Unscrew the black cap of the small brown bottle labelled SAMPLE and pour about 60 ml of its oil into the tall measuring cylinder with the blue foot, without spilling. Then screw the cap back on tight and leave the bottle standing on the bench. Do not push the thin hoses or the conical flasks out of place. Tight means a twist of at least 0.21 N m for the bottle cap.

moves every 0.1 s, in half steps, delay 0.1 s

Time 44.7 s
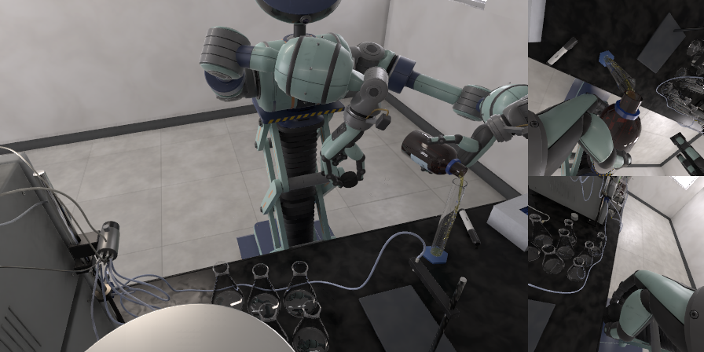C537 R541628412533594498406533510029t515522624i524565625m507565625r490543556e475562446 L593625429401503516497400499061t517488625i521412627m504412626r487412622e649627501

hold
hold
hold
hold
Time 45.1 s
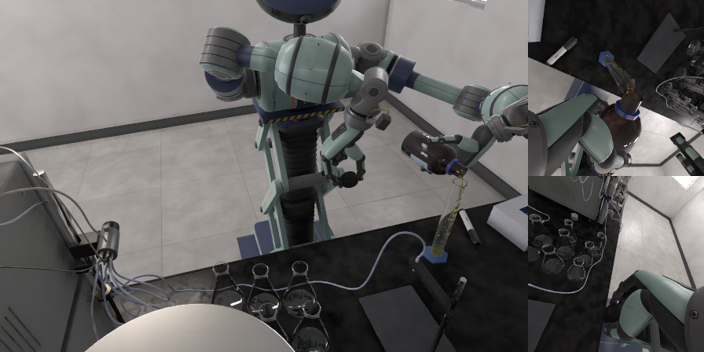C537 R541628412533594498406533510029t515522624i524565625m507565625r490543556e475562446 L593625429401503516497400499061t517488625i521412627m504412626r487412622e649628501

hold
hold
hold
hold
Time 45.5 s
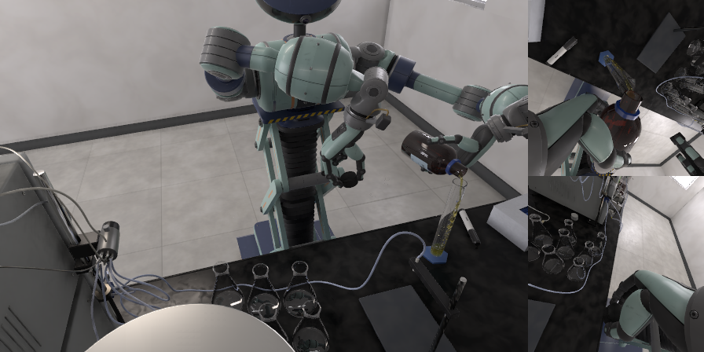C537 R541628412533594498406533510029t515522624i524565625m507565625r490543556e475562446 L593625429401503516497400499061t517488625i521412627m504412626r487412622e649628501

hold
hold
hold
hold
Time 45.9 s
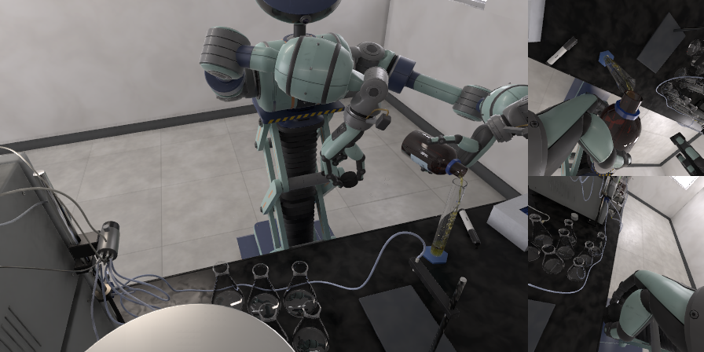C537 R541628412533594498406533510029t515522624i524565625m507565625r490543556e475562446 L593625429401503516497400499061t517488625i521412627m504412626r487412622e649628501

hold
L499496506
L499496506502500500500
hold
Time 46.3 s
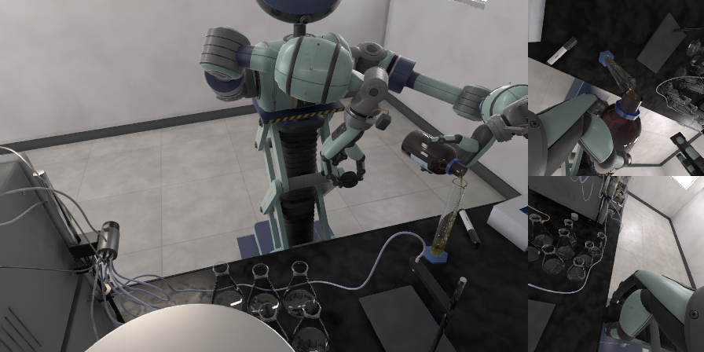C537 R541628412533594498406533510029t515522624i524565625m507565625r490543556e475562446 L593625429401503516497400499061t517488625i521412627m504412626r487412622e649628501

L498496504
hold
hold
hold
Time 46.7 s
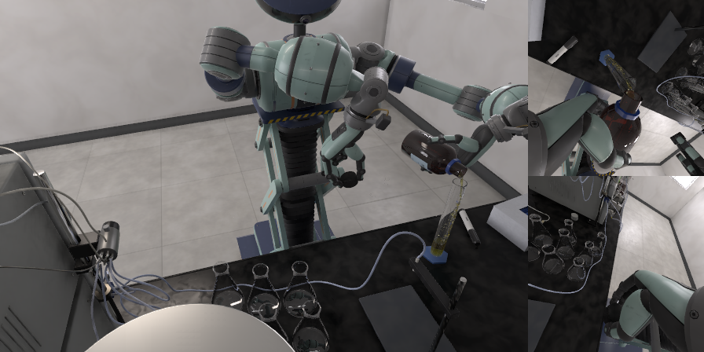C537 R541628412533594498406533510029t515522624i524565625m507565625r490543556e475562446 L593625429401503516497400498061t517488625i521412627m504412626r487412622e649628501

hold
hold
hold
hold
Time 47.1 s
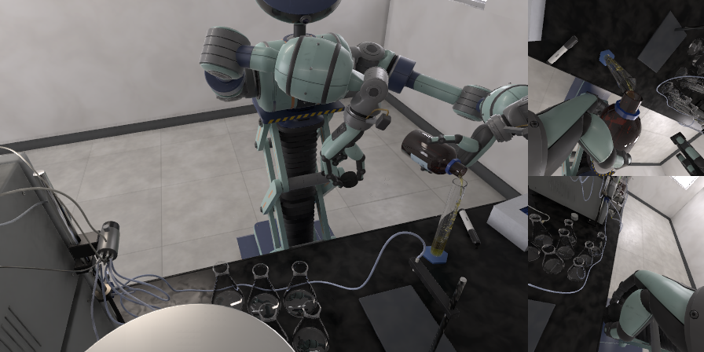C537 R541628412533594498406533510029t515522624i524565625m507565625r490543556e475562446 L593625429401503516497400498061t517488625i521412627m504412626r487412622e649628501

hold
hold
hold
hold
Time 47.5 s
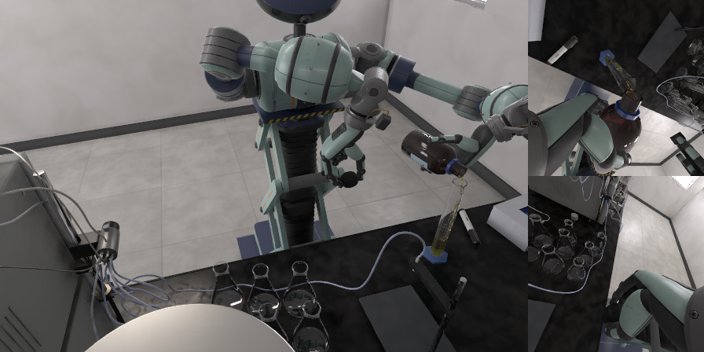C537 R541628412533594498406533510029t515522624i524565625m507565625r490543556e475562446 L593625429401503516497400498061t517488625i521412627m504412626r487412622e649628501

hold
hold
L500496504
hold
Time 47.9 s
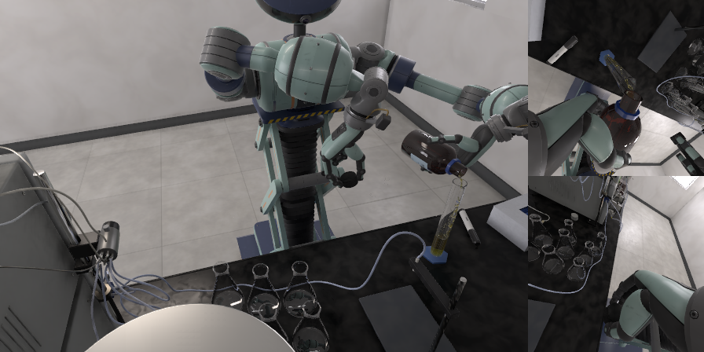C537 R541628412533594498406533510029t515522624i524565625m507565625r490543556e475562446 L593625429401503516497400498061t517488625i521412627m504412626r487412622e649628501

hold
L498496504
hold
L498496504502500500500
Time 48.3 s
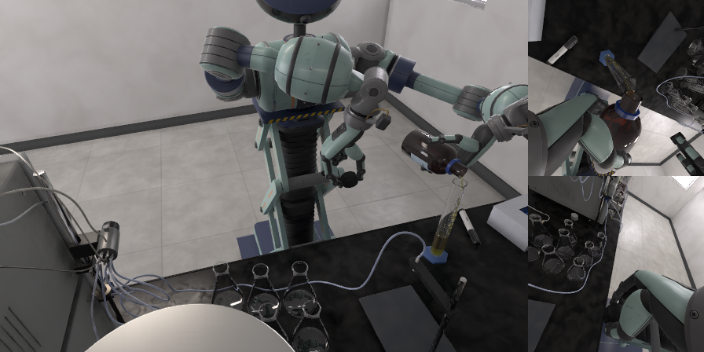C537 R541628412533594498406533510029t515522624i524565625m507565625r490543556e475562446 L593624429401503516497400498061t517488625i521412627m504412626r487412622e649627501

hold
L500496504
hold
hold
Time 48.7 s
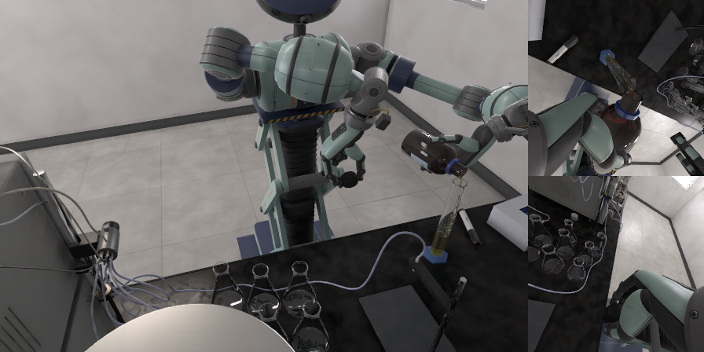C537 R541628412533594498406533510029t515522624i524565625m507565625r490543556e475562446 L593624429401502516497400497061t517488625i521412627m504412626r487412622e649627501

hold
hold
L498496504500500502500
L498494504502500502500
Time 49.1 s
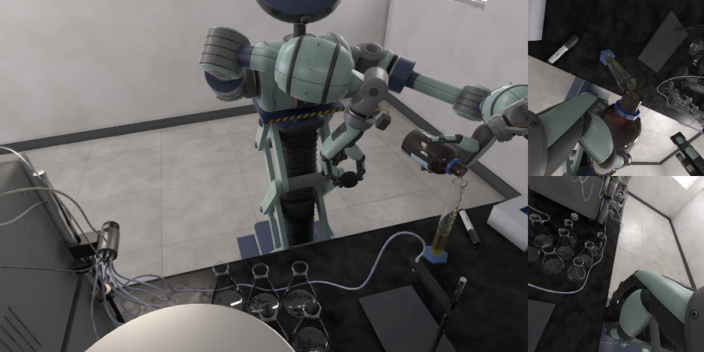C537 R541628412533594498406533510029t515522624i524565625m507565625r490543556e475562446 L593624429401502516497400497061t517488625i521412627m504412626r487412622e649627501

hold
hold
hold
hold
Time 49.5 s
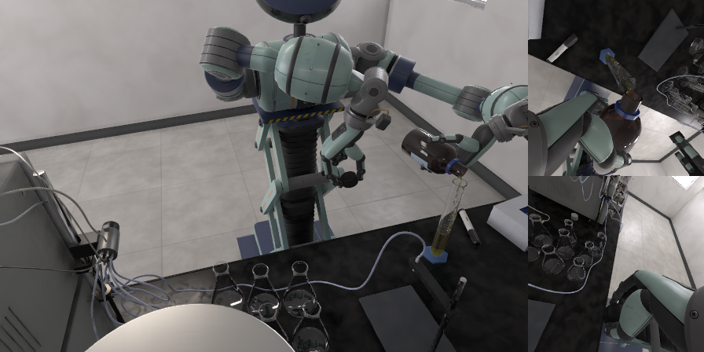C537 R541628412533594498406533510029t515522624i524565625m507565625r490543556e475562446 L593624429401501517498400496061t517488625i521412627m504412626r487412622e649627500

hold
hold
hold
hold
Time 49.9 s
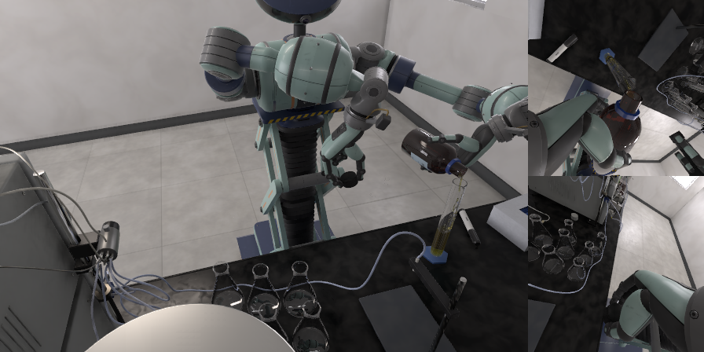C537 R541628412533594498406533510029t515522624i524565625m507565625r490543556e475562446 L593624429401501517498400496061t517488625i521412627m504412626r487412622e649627500

hold
hold
hold
hold
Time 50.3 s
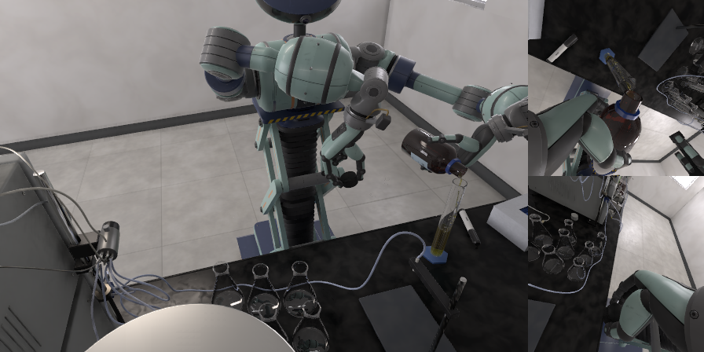C537 R541628412533594498406533510029t515522624i524565625m507565625r490543556e475562446 L593624429401501517498400496061t517488625i521412627m504412626r487412622e649627500

hold
L500498504
L500506504487500494500
L499516506473500487500
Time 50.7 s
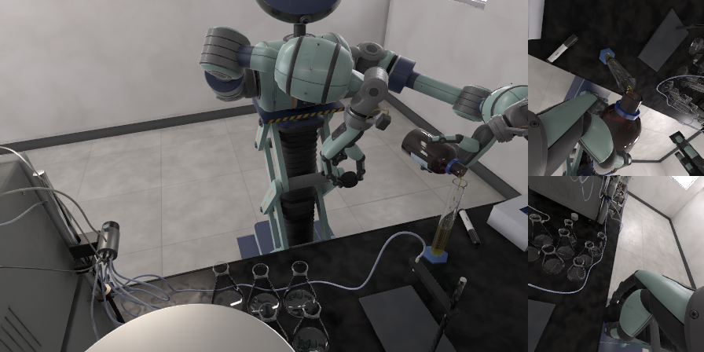C537 R541628412533594498406533510029t515522624i524565625m507565625r490543556e475562446 L593624429401502517498400497061t517488625i521412627m504412626r487412622e649627500

L499518506468500484500
L497518506468500484500
L500514504472500484500e503500506
L500510502475500487500e502498502
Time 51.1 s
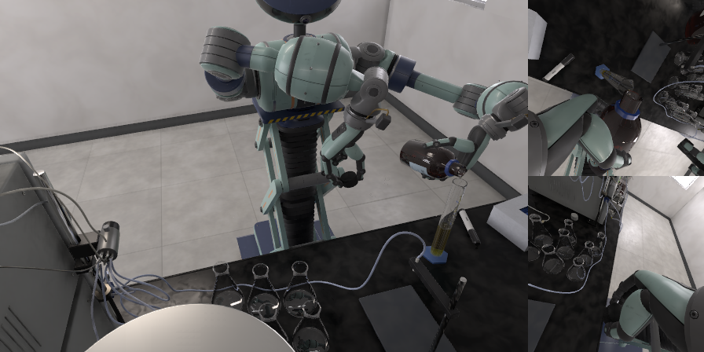C537 R541628412533594498406533510029t515522624i524565625m507565625r490543556e475562446 L593630429403518514486403521061t517488625i521412627m504412626r487412622e651629505

L500504502
L500500504496500498500
hold
hold
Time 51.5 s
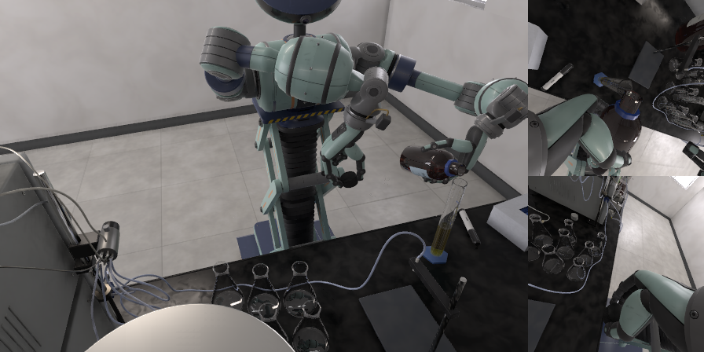C537 R541628412533594498406533510029t515522624i524565625m507565625r490543556e475562446 L593631429404523513481406529061t517488625i521412627m504412626r487412622e653628508

hold
hold
hold
hold
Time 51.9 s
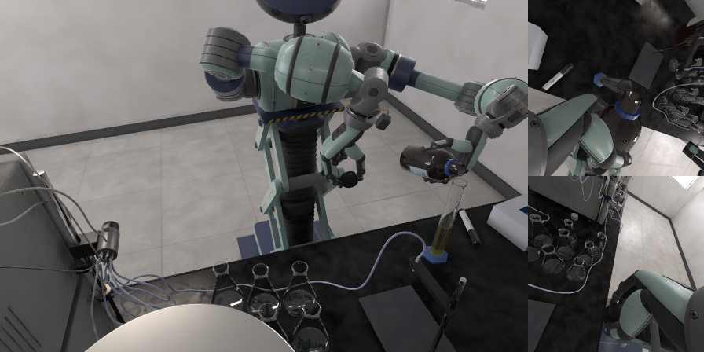C537 R541628412533594498406533510029t515522624i524565625m507565625r490543556e475562447 L593631429404523513481406529061t517488625i521412627m504412626r487412622e653628508

hold
hold
hold
L500500504494500497500
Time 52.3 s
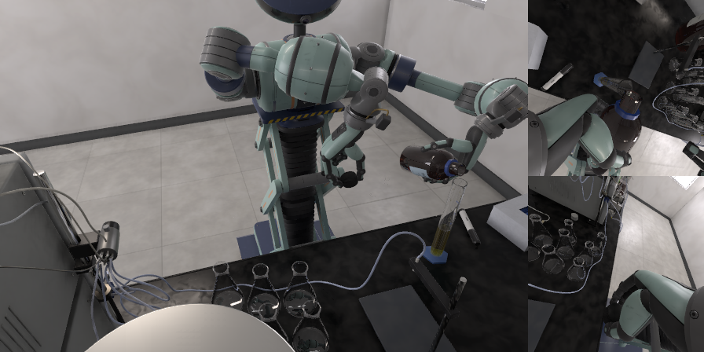C537 R541628412533594498406533510029t515522624i524565625m507565625r490543556e475562447 L593631429404523513481406529061t517488625i521412627m504412626r487412622e653628508

L500504502489500495500
L500508502481500492500
L500510500471498486500
L502510502466498484500
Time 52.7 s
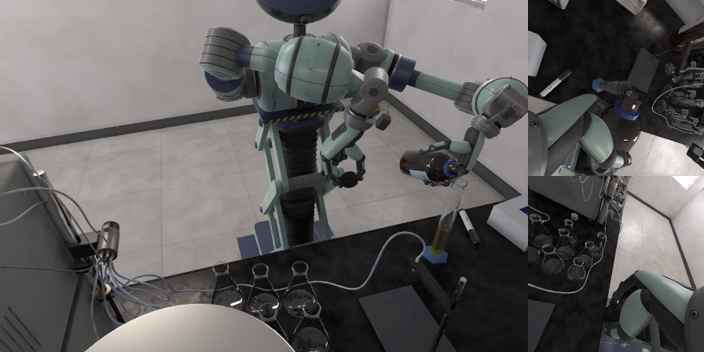C537 R541628412533594498406533510029t515522624i524565625m507565625r490543556e475562447 L593634429405530510476411540061t517488625i521412627m504412626r487412622e654628510

L500510504466500484500
L497506510466500482500
L492504513464500481500
L478504513464498479500
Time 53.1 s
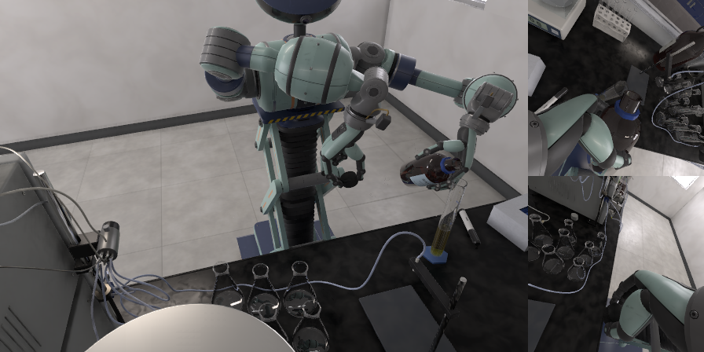C537 R541628412533594498406533510029t515522624i524565625m507565625r490543556e475562446 L593637429410544499465429561061t517488625i521412627m504412626r487412622e657629518

L460506511468496478500
L443510507471496476500
L432514500471494474500
Rt500515497i498492498 L424518493471492472500
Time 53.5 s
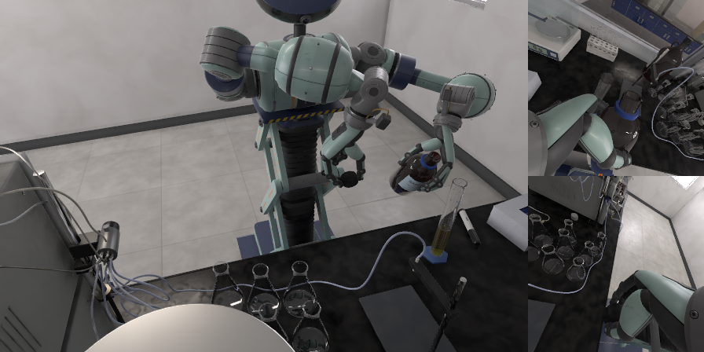C537 R541628412533594498406533510029t515522624i524565625m507565625r490543556e475562446 L585639430418556487454450574061t517488625i521413627m504412626r487412622e658630521

L423520487473492473500
L428526479473494473500
L433532472473494471500
L438538466473492471500e438542430
